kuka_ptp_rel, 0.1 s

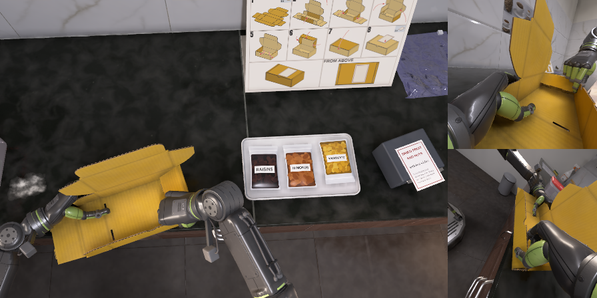R joints 61 21 -53 68 86 -81 -58, 539 -61 891, 0 1 -100, -5 100 1, 0, tips 21 39 120, 15 62 124, 6 45 64, -10 43 57, -22 42 52. L joints 24 25 -18 72 113 -43 -39, 579 133 867, 15 -86 -48, -86 13 -49, 40, tips 26 -24 124, 20 -82 125, 4 -76 125, -13 -72 122, -27 -75 109. Torso joints 420. Base. Camera 404 -176 1842, 33 2 -94, 9 -100 1

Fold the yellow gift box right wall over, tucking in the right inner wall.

R: PTP_REL {A1 -1.46, A2 1.81, A3 -0.43, A4 4.55, A5 -1.46, A6 2.33, A7 5.14}
R: SET_thumb({thumb_x -1.0, thumb_y -1.2, thumb_z 0.1})
R: SET_index({index_x -1.0, index_y 1.7, index_z -0.1})
L: PTP_REL {A1 0.12, A2 -0.48, A3 0.29, A4 -0.70, A5 0.28, A6 -0.48, A7 -1.31}
L: GRIP(45.7)
SET_torso({t1 1.2})
